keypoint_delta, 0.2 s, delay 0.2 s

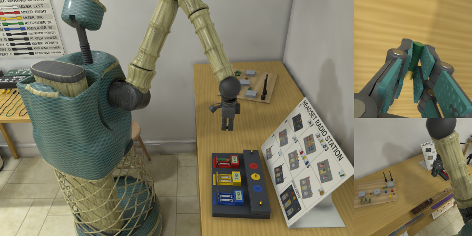R 191 807 1087, 3 98 21, 16 -21 96, 13. Base. Camera 901, -3 57 82, 100 5 0

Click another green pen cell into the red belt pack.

R479500380501497514496498504 B500500500
